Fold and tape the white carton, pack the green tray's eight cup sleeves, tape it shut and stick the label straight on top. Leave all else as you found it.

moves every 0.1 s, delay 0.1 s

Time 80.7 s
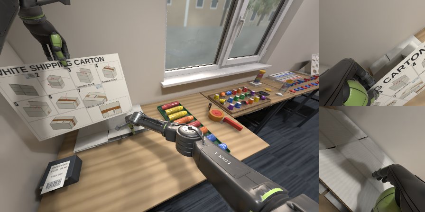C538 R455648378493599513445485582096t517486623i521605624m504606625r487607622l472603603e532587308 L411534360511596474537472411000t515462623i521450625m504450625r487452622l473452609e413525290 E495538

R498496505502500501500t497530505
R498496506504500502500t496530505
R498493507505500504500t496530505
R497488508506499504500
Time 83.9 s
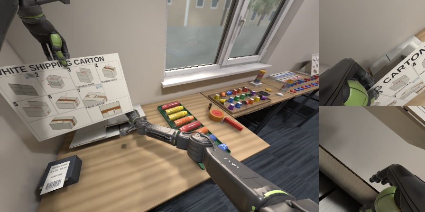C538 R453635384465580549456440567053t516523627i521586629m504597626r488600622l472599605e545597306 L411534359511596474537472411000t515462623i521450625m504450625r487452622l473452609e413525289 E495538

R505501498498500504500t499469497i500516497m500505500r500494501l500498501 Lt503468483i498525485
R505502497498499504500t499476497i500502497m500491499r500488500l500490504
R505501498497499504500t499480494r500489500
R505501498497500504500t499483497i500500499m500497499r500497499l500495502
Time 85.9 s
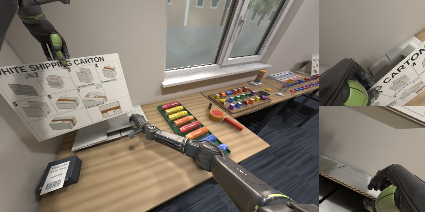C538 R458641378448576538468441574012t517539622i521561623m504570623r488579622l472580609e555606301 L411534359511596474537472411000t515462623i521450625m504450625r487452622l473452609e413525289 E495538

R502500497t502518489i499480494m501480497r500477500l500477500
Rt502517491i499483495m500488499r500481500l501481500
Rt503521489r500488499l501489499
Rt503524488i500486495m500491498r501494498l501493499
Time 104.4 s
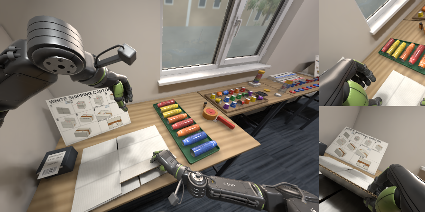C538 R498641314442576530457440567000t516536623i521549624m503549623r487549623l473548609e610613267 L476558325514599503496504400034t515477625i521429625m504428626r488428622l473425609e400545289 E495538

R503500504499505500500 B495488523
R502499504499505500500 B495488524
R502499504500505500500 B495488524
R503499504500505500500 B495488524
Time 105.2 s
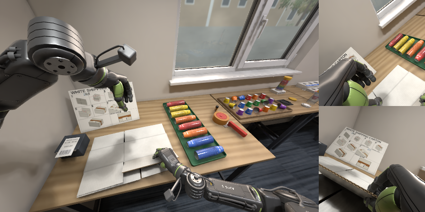C538 R500642319447576538468440573000t516536623i521549624m503549624r487549623l473548609e608616265 L476558325514599503496504400034t515477625i521429625m504428626r488428622l473425609e400545288 E495538

R502499503500505500500 B494487524
R503500503499505500500e498501503 B494487524
R504499503499504500500 B495488524
R504499504499504500500 B495488524
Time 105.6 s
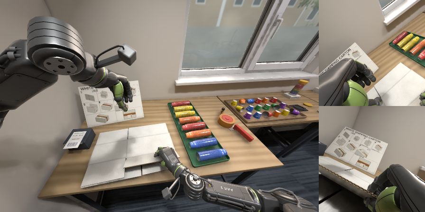C538 R502641321450575542473440575000t516536623i521549624m503549624r487549623l473548609e607617265 L476558325514599503496504400034t515477625i521429625m504428626r488428622l473425609e400545289 E495538

R503499504499505500500 B495488524
R503499503500505500500 B495488523
R503499503500504500500 B495489523
R504499503499504500500 B495489522
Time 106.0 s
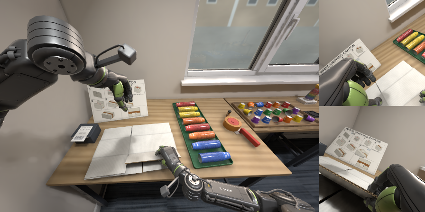C538 R504641323453575546478440577000t516536623i521549624m503549624r487549623l473548609e606618263 L476558325514599503496504400034t515477625i521429625m504428626r488428622l473425609e400545290 E495538

R503499503499504500500 B496489522
R503499503499504500500 B496489521
R504500503499504500500t501533482m502494497r501498500 B496489521
R504500502500504500500 B495490520
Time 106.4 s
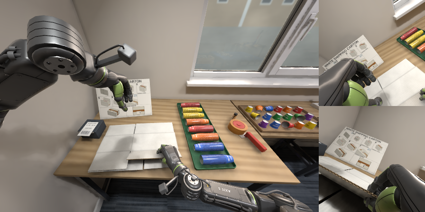C538 R505642325456576549484440579000t516536623i521549624m503549624r487549623l473548609e605619263 L476558325514599503496504400034t515477625i521429625m504428626r488428622l473425609e400545288 E495538

R503499501500503500500 B496491519
R502498501499503500500 B496491518
R502498502499503500500 B496491517
R503499502500503500500 B496491517
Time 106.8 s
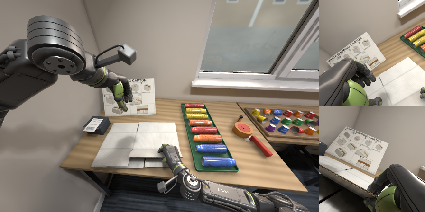C538 R507641326459576551488440579000t516536623i521549624m504549624r487549623l473548609e604620262 L476558325514599503496504400034t515477625i521429625m504428626r488428622l473425609e400545288 E495538

R503499502500503500500 B497492516
R503499502499503500500 B497492515
R502500501499503500500 B497493514
R502500501 B497494513
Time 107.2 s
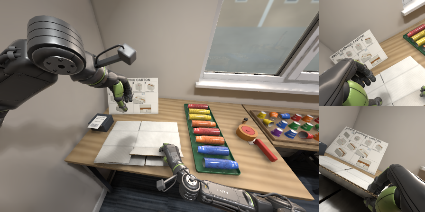C538 R508642328462576553492440580000t516536623i521549624m504550624r487550624l473548609e602622262 L476558325514599503496504400034t515477625i521429625m504428626r488428622l473425609e400545288 E495538

R502499500500502500500t501533482m500494498 B497494512
R502498500500502500500 B497494511
R502499500 B498495510
R502499501499501500500 B498496509
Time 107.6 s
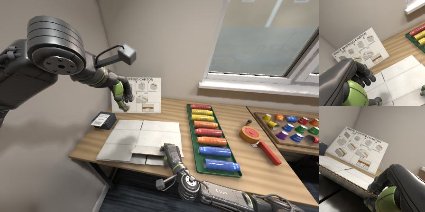C538 R509641328463576554494440580000t516536623i521549624m504549624r487549624l473548609e602622261 L476558325514599503496504400034t515477625i521429625m504428626r488428622l473425609e400545289 E495538

R501499501499502500500 B499496508
B499496506
R501499500 B499497505
R502499500499501501500 B499498504
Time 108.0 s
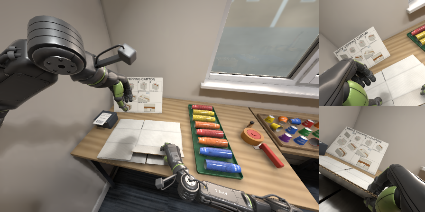C538 R510642329465576555496440580000t516536623i521549624m504549624r487549624l473548609e602622261 L476558325514599503496504400034t515477625i521429625m504428626r488428622l473425609e400545288 E495538

B499499503
R499499499500500500500 B499499502
hold
hold
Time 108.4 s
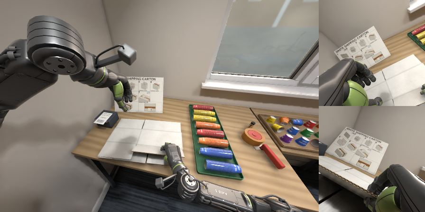C538 R510641329465575556497440580000t516536623i521549624m504549624r487550624l473548609e601623261 L476558325514599503496504400034t515477625i521429625m504428626r488428622l473425609e400545289 E495538

hold
R500499499500500500500e502496506
Re504490517
Re506485525
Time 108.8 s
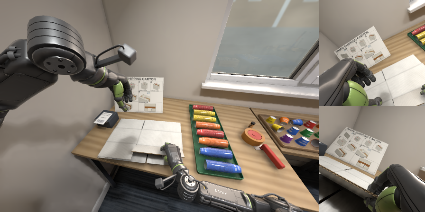C538 R510641329465575556497439579000t516536623i521549624m504549624r487550624l473548609e602621264 L476558325514599503496504400034t515477625i521429625m504428626r488428622l473425609e400545289 E495538

R499499499e505483528
Re503483527
Re502482526
Re501481526
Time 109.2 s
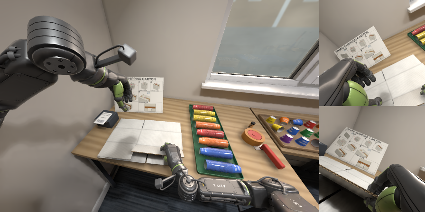C538 R510641329466575556497439579000t516536623i521549624m504549624r487550624l473548609e603616273 L476558325514599503496504400034t515477625i521429625m504428626r488428622l473425609e400545288 E495538

Re500481525
Re499485520
R500499499
hold
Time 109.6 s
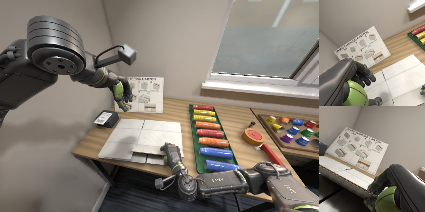C538 R510641329466575556497439579000t516536623i521549624m504549624r487550624l473548609e603608283 L476558325514599503496504400034t515477625i521429625m504428626r488428622l473425609e400544288 E495538

hold
R500494502497499500500
R501488505494499500500
R502482507492499501500
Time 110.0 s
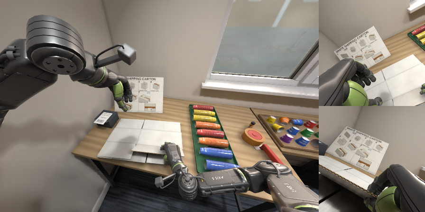C538 R510640330465577554497441581000t516536623i521549624m504549624r487550624l473548609e603607284 L476557325514599503496504400034t515477625i521429625m504428626r488428622l473425609e400544288 E495538

R503479508492500501500e505482511
R503475509492500500500t502533482
R503473509492501500500
R504471508492501500500
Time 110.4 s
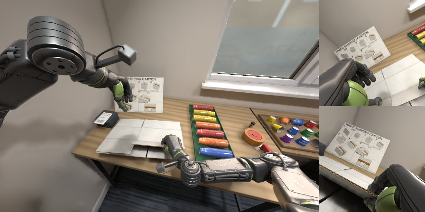C538 R511631334465582545497451587000t516536622i521549624m504549624r487550624l473548609e605600288 L476558325514599503496504400034t515477625i521429625m504428626r488428622l473425609e400545288 E495538

R504469507493501500500
R504467506493502500500e503479513
R505466506493502500500e501476513
R505465506493502500500r501496498e501476512 L502499500
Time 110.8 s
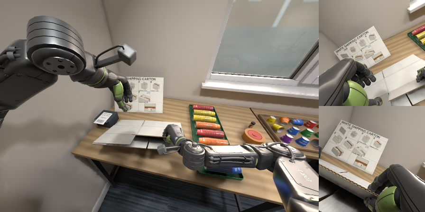C538 R513616337466587536500462592000t516536622i521549624m504550624r487550624l473548609e606590294 L476558325514599503496504400034t515477625i521429625m504428626r488428622l473425609e400544288 E495538

R505465506492502501500e501476511 L506500501
R505466506491502500500e500476511 L510502502
R505466507490502500500e499476510 L514502503
R504467507488501500500t503532483r500498499e497474510 L517503505
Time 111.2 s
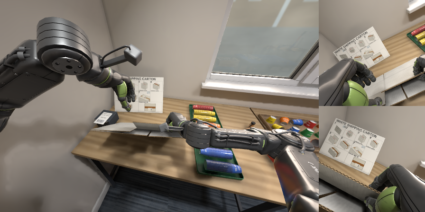C538 R515602339466590527503472596000t516537622i521549624m504549625r488549623l473548609e606582298 L479558326514599503496504400034t515477625i521429625m504428626r488428622l473425609e402544290 E495538

R505469508485501500500 L518504506
R504471508483501500500 L518504506
R503473508482501500500 L518503505
R502477507482501500500 L517503505
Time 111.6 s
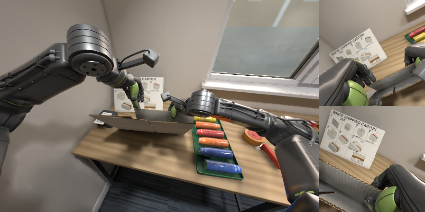C538 R517588343466594503505499600000t517537622i521549624m504549625r487549623l473548609e603569303 L488560330514599503496503400034t515477625i521429625m504428626r488428622l473425609e410544295 E495538

R502481506482500500500 L515503504
R502487505482500500500 L510502502
R501491503484500501500 L506500501
R500495501490500500500 L503499500
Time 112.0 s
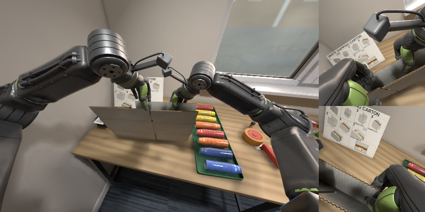C538 R518582344465591478506525597000t517537622i521549624m504549625r487549623l473548609e598564306 L493562331514599503496504400034t515477625i521429625m504428626r488428622l473425609e414544297 E495538

hold
hold
hold
hold
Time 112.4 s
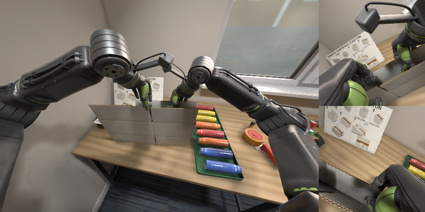C538 R518582345466591475506528596000t517537622i521549624m504549625r487549623l473548609e598564307 L494562331514599503496504400034t515477625i521429625m504428626r488428622l473425609e415544298 E495538

R500499498504501500500 L495510505501504500500
R500498498507502499500 L491520511502507500500
R499498498505502499500 L493526510
L497527505501502500500
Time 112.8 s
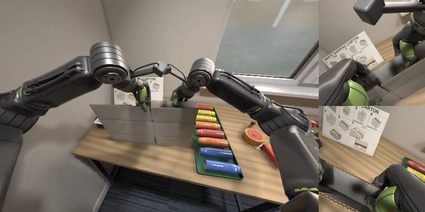C538 R518581345466592482508522597000t517537622i521549624m504549625r487549623l473548609e599564306 L491569335514599504490505401034t515477625i521429625m504428626r488428622l473425609e411550297 E495538

L500525502
Rt502531484m501493496 L500521501t500499499m500501499r500503500l499503500
L500514499t500493499i500502500m500503499
L500509497t500495500i500504500m500506500r500504500l500503500
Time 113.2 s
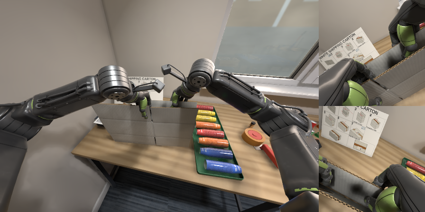C538 R518582344466592482508522597000t517538622i521550625m504549625r487549623l473548609e599564306 L491579336514599504489506401031t515475624i521429625m504430625r488430622l472428609e409556296 E495538

R499498502 L500504497i500504500r500504500l500504500
R499498506 L499501498t500498500i500504500m500505500r500505500l500505500
R499498510 Lt500497500i500504500m500504500r500504500l500505500
R499498514500501500500 L500499501t500496500i500504500m500501500r500505500l500506500
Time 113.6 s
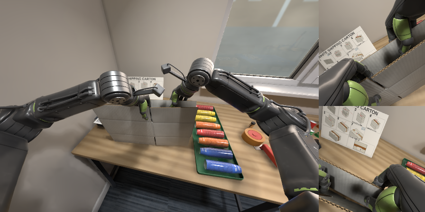C538 R518581347466592482508522597000t517537622i521550625m504549625r487549623l473548609e597564307 L491580336514599504489506401022t515471624i521434625m504435626r488435622l472433609e409557296 E495538

R498497516 L500499501499500500500i500505500m500499500r500505500e500497500
R496497518 L500499501t500496500i500505500r500501500l500506500
R494497520501502500500 L500498502t500496500i500505500r500499500l500506500
R493498523e486494507 L501497502499500500500t500496500i500499500l500506500
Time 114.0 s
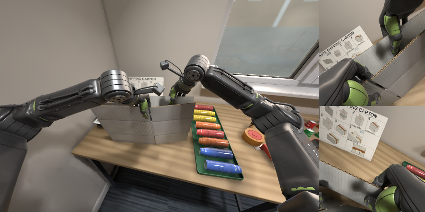C538 R516581356466592483510521597000t517537622i521549625m504549625r487549623l472548609e593563309 L491580337514599503489505401015t515466624i521439626m504434626r488437622l472440610e409556296 E495538

R491498528501503500500 L502497498498500500500t500496500i500499500l500506500
R489498532501504500500 L503498495498500500500t500496500l501501499
R486500534501505499500 L505498494498501500500t500496500l501500499
R483501535501505499500 L507497492498501500500t500496500
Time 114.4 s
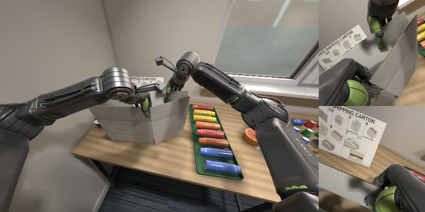C538 R512581370466593485514521597000t516537622i521549624m504550625r487550623l472550610e584560313 L493580336514599500489502401011t515462624i521437626m504434626r488437622l472442609e411555297 E495538

R482502533501506500500 L509497491499501500500t500496500
R483503532500507500500 L511498490500503500500i500503499m500501499r500501500l500499500
R484504529498509500500 L511499488501506500500t501491496i500508497m500504498r500502499
R484503526497510500500 L509499487503507499500t502480490i500515495m501507498r500504499
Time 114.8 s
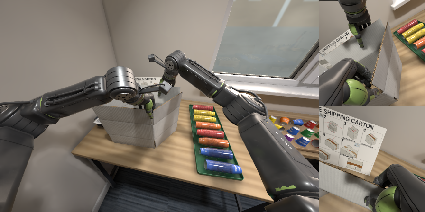C538 R504583385464592487523522595000t516537622i521549624m504550625r487550623l472550610e568558316 L497579332513599499484501401005t516456624i521438625m504436625r488437622l472441609e414555298 E495538

R483501522497509500500t503530485i498477487m501492495r501497499 L507499488504507499500t504470482i499521492m501509497r500505498
R482500518497508500500 L505499489503506499500t503477487i499517494l501502500
R482500513499506500500 L505499492502504499500t503478486i499519492m500505498r500503499
R486500508500503500500 L506499494501503500500
